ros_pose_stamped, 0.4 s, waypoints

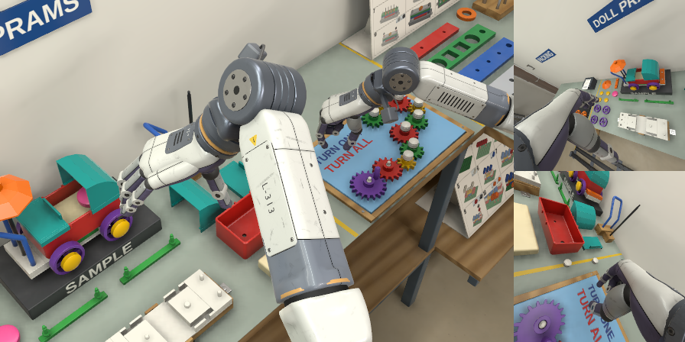R 394 -470 76, 0 0 -100, 100 -3 0, 17, tips 15 24 124, 15 70 125, 6 43 74, -10 41 65, -22 39 60. L 625 -2 420, 0 0 -100, -100 0 0, 96, tips 15 12 123, 21 -106 124, 4 -106 125, -13 -107 122, -28 -104 102. Base. Camera 484 548 1074, 5 -68 -73, -100 -9 1
right_pose: {position: {x: 0.3939, y: -0.4703, z: 0.0755}, orientation: {x: -0.716, y: -0.698, z: 0.000, w: 0.002}}
right_gripper: {position: 0.0174}
right_thumb: {thumb_x: 0.0149, thumb_y: 0.0239, thumb_z: 0.1241}
right_index: {index_x: 0.0150, index_y: 0.0696, index_z: 0.1253}
right_middle: {middle_x: 0.0061, middle_y: 0.0432, middle_z: 0.0738}
right_ring: {ring_x: -0.0097, ring_y: 0.0408, ring_z: 0.0650}
right_little: {little_x: -0.0217, little_y: 0.0387, little_z: 0.0597}
left_pose: {position: {x: 0.6247, y: -0.0021, z: 0.4198}, orientation: {x: -0.707, y: 0.707, z: 0.000, w: 0.000}}
left_gripper: {position: 0.0960}
left_thumb: {thumb_x: 0.0151, thumb_y: 0.0120, thumb_z: 0.1231}
left_index: {index_x: 0.0211, index_y: -0.1057, index_z: 0.1242}
left_middle: {middle_x: 0.0040, middle_y: -0.1062, middle_z: 0.1253}
left_ring: {ring_x: -0.0125, ring_y: -0.1069, ring_z: 0.1215}
left_little: {little_x: -0.0281, little_y: -0.1044, little_z: 0.1022}
base: {forward: 0.0000, left: 0.0000, turn_left: 0.000}

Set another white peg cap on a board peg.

right_pose: {position: {x: 0.5150, y: -0.4583, z: 0.0598}, orientation: {x: -0.751, y: -0.661, z: -0.002, w: 0.000}}
right_gripper: {position: 0.0178}
right_thumb: {thumb_x: 0.0150, thumb_y: 0.0239, thumb_z: 0.1241}
right_index: {index_x: 0.0148, index_y: 0.0692, index_z: 0.1253}
right_middle: {middle_x: 0.0060, middle_y: 0.0434, middle_z: 0.0742}
right_ring: {ring_x: -0.0097, ring_y: 0.0403, ring_z: 0.0657}
right_little: {little_x: -0.0215, little_y: 0.0387, little_z: 0.0597}
left_pose: {position: {x: 0.6248, y: -0.0020, z: 0.4197}, orientation: {x: -0.707, y: 0.707, z: 0.000, w: 0.000}}
base: {forward: 0.0001, left: 0.0000, turn_left: 0.000}
